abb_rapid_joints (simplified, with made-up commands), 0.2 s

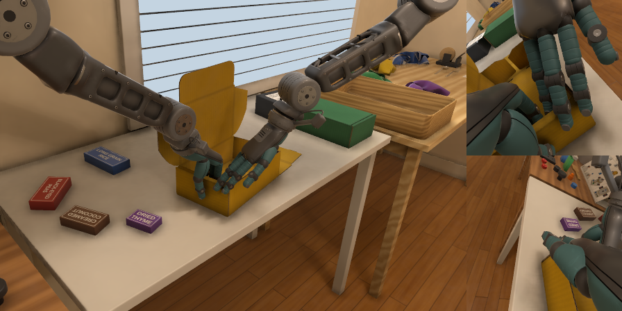R joints -50 12 -48 102 -31 -35 -4, -30 38 809, -8 -15 -99, 48 86 -16, 31, tips 55 104 74, 26 144 97, 5 157 97, -17 142 102. L joints 14 50 -99 107 4 -25 7, 76 121 777, -1 10 -99, -4 99 10, 4, tips 15 -36 123, 21 -55 124, 4 -55 122, -13 -56 121. Torso joints 636. Base. Camera -450 680 1271, 56 -69 -46, -77 -64 4
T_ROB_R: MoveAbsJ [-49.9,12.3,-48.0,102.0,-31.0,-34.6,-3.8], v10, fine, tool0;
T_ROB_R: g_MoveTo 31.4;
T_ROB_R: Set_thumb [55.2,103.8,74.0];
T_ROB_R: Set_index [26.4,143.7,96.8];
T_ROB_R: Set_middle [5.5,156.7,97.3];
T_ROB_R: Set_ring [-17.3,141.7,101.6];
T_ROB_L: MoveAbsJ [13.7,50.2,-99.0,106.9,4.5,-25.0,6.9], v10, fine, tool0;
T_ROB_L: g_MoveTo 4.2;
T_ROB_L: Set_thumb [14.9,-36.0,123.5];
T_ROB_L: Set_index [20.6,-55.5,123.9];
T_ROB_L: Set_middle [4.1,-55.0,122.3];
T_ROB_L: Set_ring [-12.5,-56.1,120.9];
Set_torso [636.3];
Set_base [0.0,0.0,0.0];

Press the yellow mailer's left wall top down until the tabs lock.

T_ROB_R: MoveAbsJ [-50.4,12.4,-47.8,103.0,-31.0,-35.5,-3.8], v20, fine, tool0;
T_ROB_R: g_MoveTo 27.9;
T_ROB_R: Set_thumb [54.9,104.0,74.1];
T_ROB_R: Set_index [26.3,143.7,96.7];
T_ROB_R: Set_middle [2.5,148.8,105.3];
T_ROB_R: Set_ring [-18.0,145.1,97.2];
T_ROB_L: MoveAbsJ [13.7,50.0,-99.0,106.3,4.4,-24.7,6.9], v20, fine, tool0;
T_ROB_L: g_MoveTo 0.6;
T_ROB_L: Set_thumb [14.1,-49.4,119.1];
T_ROB_L: Set_index [20.2,-48.2,120.9];
T_ROB_L: Set_middle [4.3,-50.6,120.5];
T_ROB_L: Set_ring [-12.5,-55.8,120.8];
Set_base [0.0,-0.1,0.0];
